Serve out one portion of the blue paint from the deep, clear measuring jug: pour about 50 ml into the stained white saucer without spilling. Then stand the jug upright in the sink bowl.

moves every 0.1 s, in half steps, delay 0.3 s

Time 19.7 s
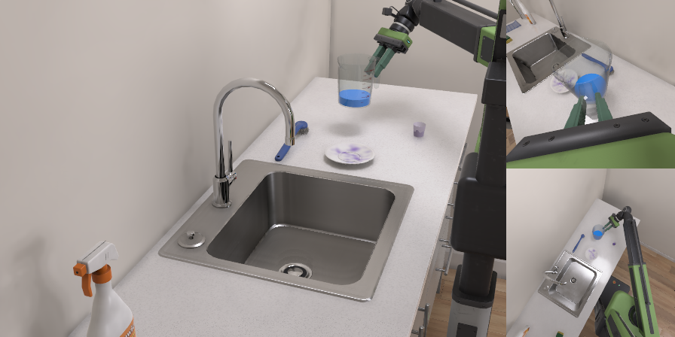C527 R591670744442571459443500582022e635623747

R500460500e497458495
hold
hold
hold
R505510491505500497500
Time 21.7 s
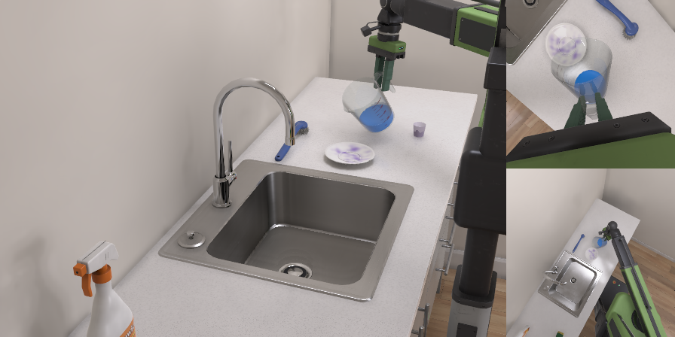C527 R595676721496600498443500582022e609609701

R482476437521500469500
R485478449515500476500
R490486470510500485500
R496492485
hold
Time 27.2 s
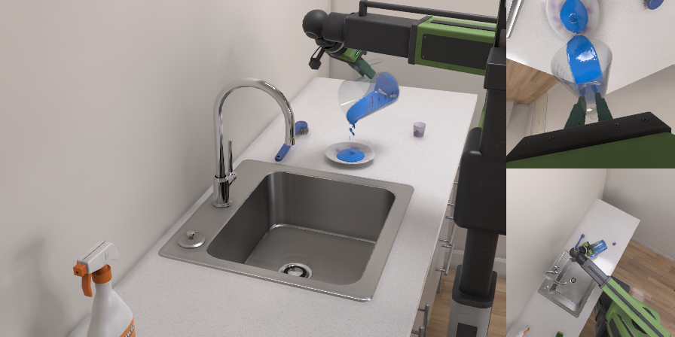C527 R580655695561567543442500582022e560610652

R541560528474500539500
R539554526472500539500
R537548525472500539500
R533540525472500539500
R531532522472500539500
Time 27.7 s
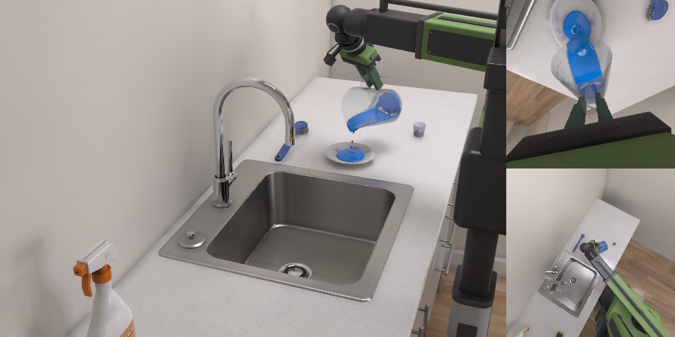C527 R588666700543585531442500582022e577610662

R528526520472500539500
R526518518472500539500
R522510515474500539500
R518502513474500539500
R517494510472502539500
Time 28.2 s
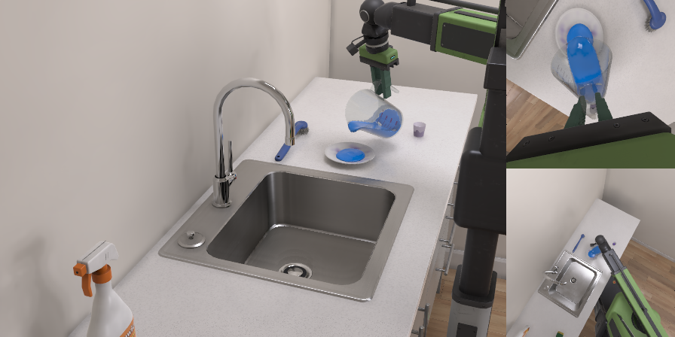C527 R594675705517598511442500582022e598609677

R511486508472500539500
R506478503472500539500
R496472483472496539500
R485464462472494539500
R469460431473488537500
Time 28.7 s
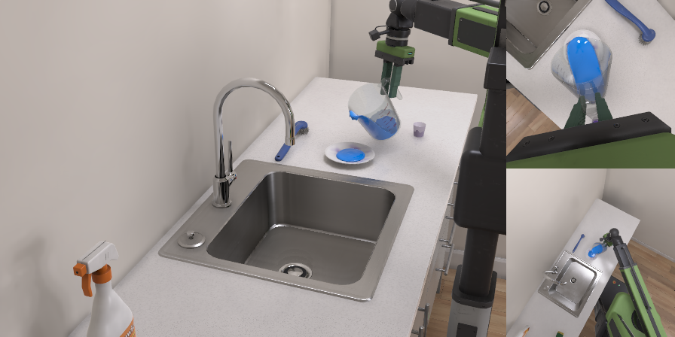C527 R598676708488599491443500582022e617609691

R457456405473482535500
R447458388476478529500
R442460377479476523500
R439464370481476520500
R437468368482476516500
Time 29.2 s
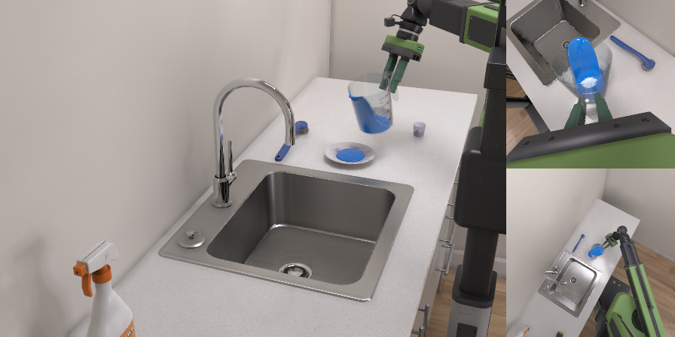C527 R594669699463588471438500578022e628609695

R439470368484476514500
R439474368486476512500
R441478369489476509500
R441482369491478507500
R441486369491478505500
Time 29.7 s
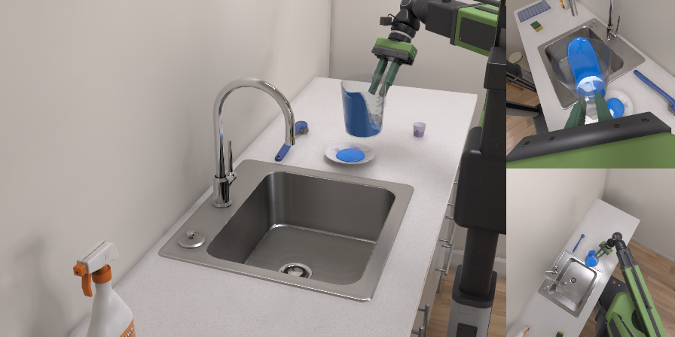C527 R582662672459578453425500566022e620609681

R441488369494476503500
R441492369495476503500
R441494371498476502500
R443496371498478502500
R443496371498478500500
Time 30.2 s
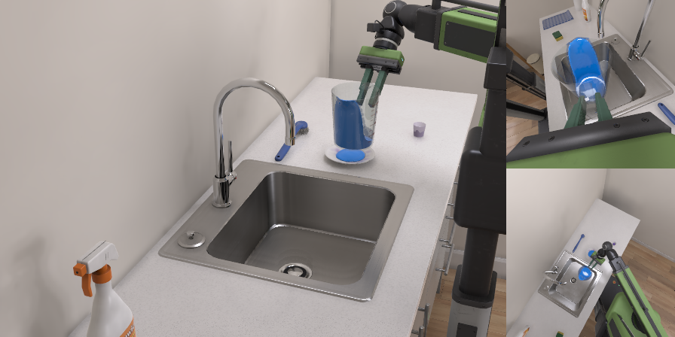C527 R569659645464574442415500553022e608609663

R443496371498478500500
R444496377498478500500
R452496394498482502500
R463496418498486502500
R479496451
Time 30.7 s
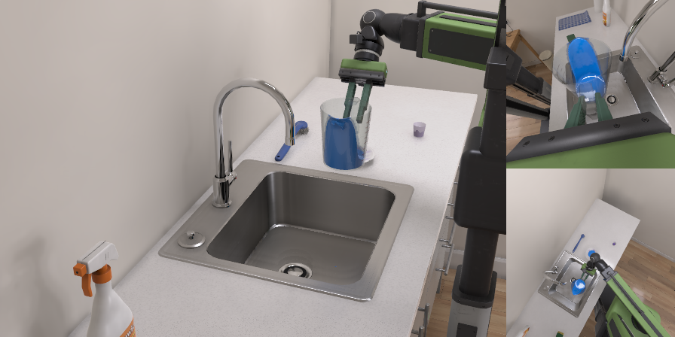C527 R557658618475573437407500538022e593609643

R489496476
hold
hold
hold
R502496500496500501500
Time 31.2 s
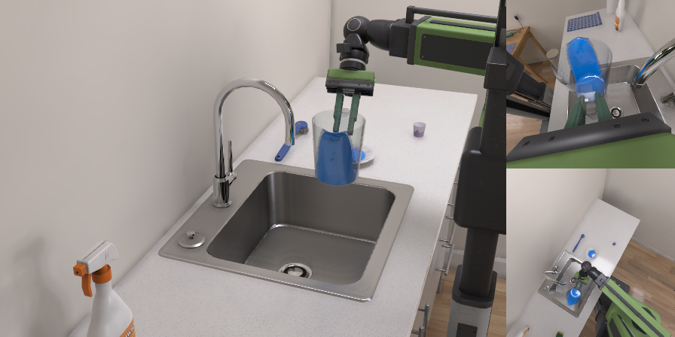C527 R550658602480573435404500529022e584609632

hold
hold
R500498500
hold
hold
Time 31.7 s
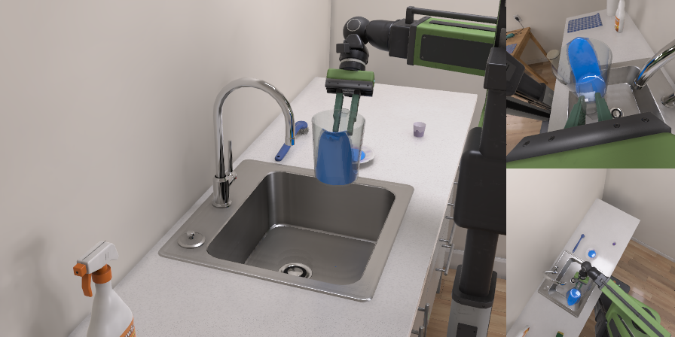C527 R550658602480573434404500529022e584610632

hold
R502504500e500506502
R502512500e500516502
R500522500e499526504
R500532502e499534504
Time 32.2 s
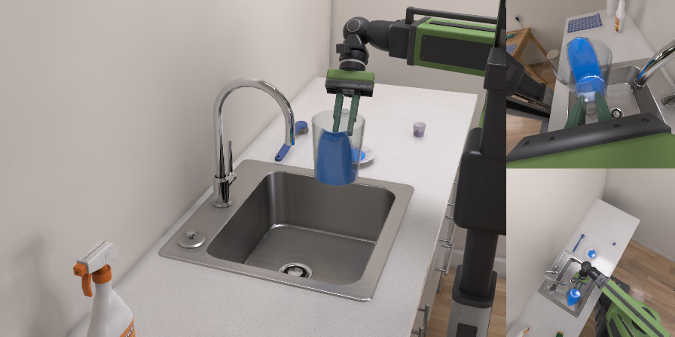C527 R550658602480573434404500529022e584610632

R500542502e500544502
R500550500e500552502
R500558500e498556498
R500566500e499558496
R502568500e499558496
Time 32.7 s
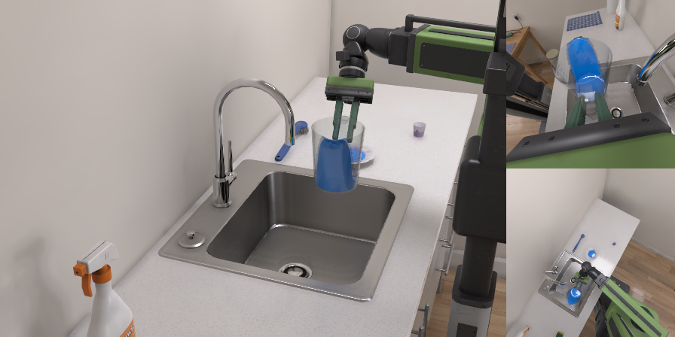C527 R550664602480573434404500529022e584615632

R502564500e500558498
R502562500e500558500
R500560500e500558502
R500562500e498558500
R500562500e498558500
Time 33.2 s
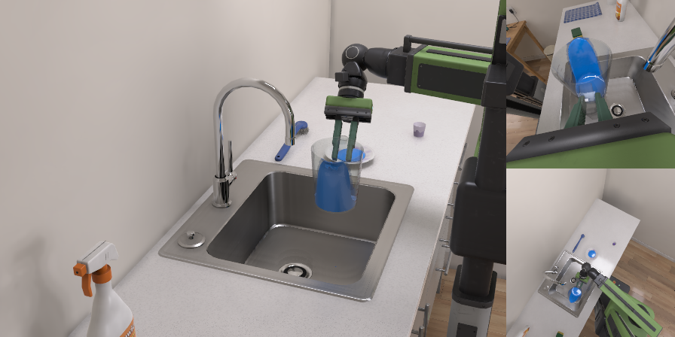C527 R550677602481574435404500529022e584628631

R500562502e500558502
R502562502e500558502
R502562502e500558502
R502560500e500558502
R500560500e500558502
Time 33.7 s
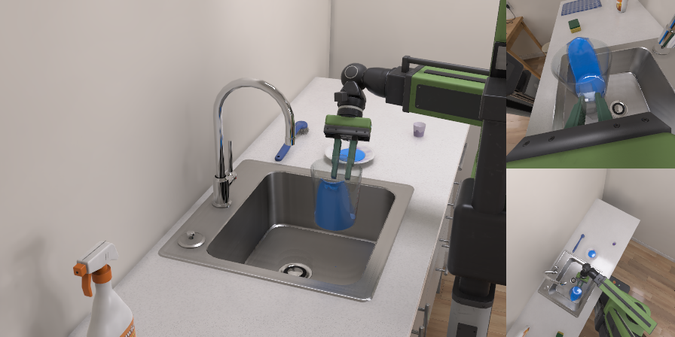C527 R550690602481574435404500529022e584640631

R500560500e500558502
R500560500e500558502
R500560500e500558502
R500562500e500558500
R500562500e500558500
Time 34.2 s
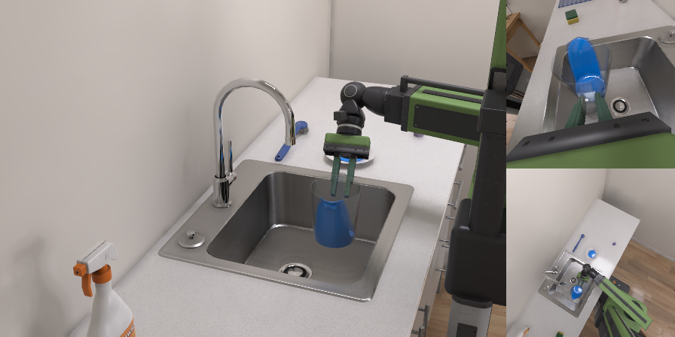C527 R550702602481574435404500529022e584653631

R502560500e500558502
R502560500e500558502
R502560500e500558502
R500562502e498558502
R500560502e498558502
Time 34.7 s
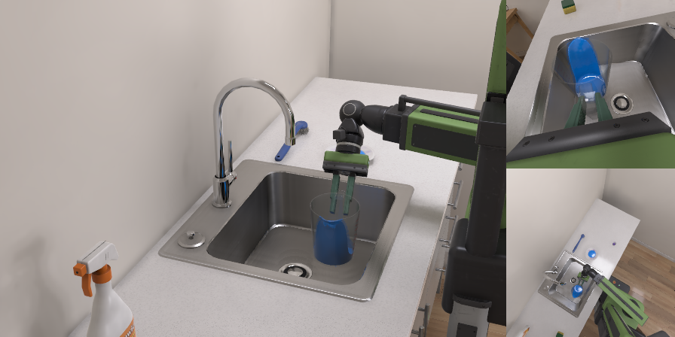C527 R550715602481574435404500529022e584665631

R500560500e498558502
R500562500e500558500
R500560500e500558502
R500554500e499558504
R502546500e501556508
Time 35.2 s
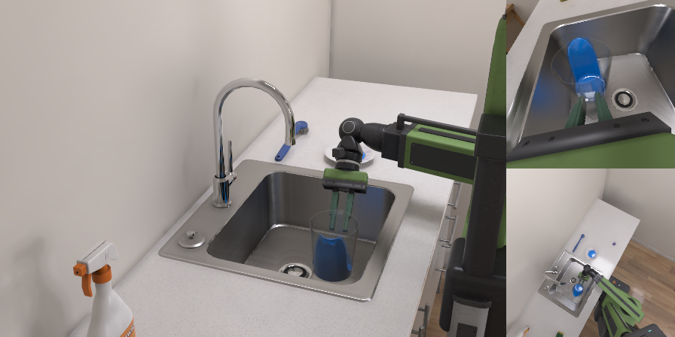C527 R550727602481574435404500529022e584678631

R502534500e501544508
R500522500e499528504
R500510500
hold
hold
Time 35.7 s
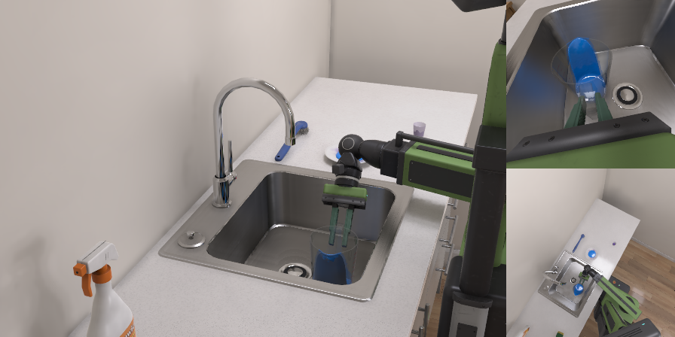C527 R550738602480573434404500529022e584689632

hold
hold
R500498500498500500500
hold
hold
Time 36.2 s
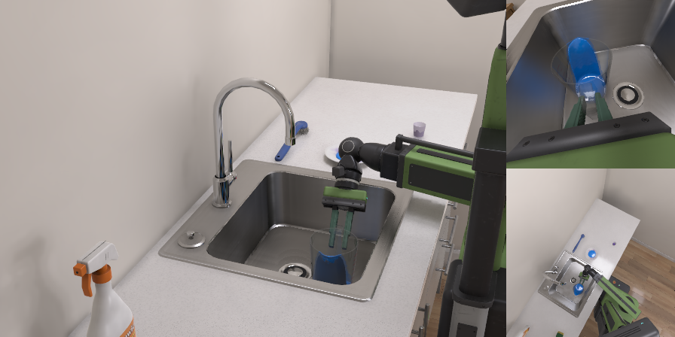C527 R550739602480572433404500529022e584691632

hold
hold
hold
hold
hold
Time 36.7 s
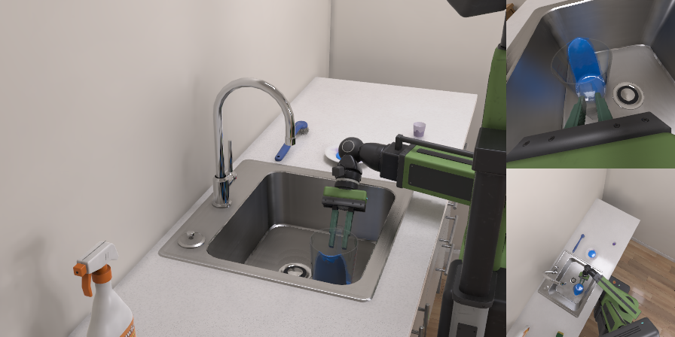C527 R550739602480572433404500529022e584691632

hold
R500500500500500500540
R500500500500500500540
R500500500500500500540
R500498500500500500540
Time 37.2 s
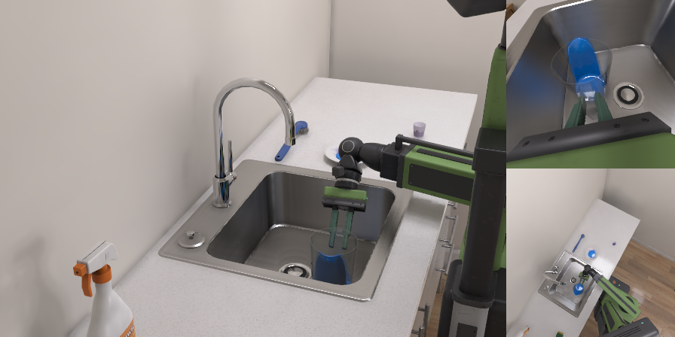C527 R550739602480572433404500529022e584691632

R500498500500500500528
hold
hold
hold
hold
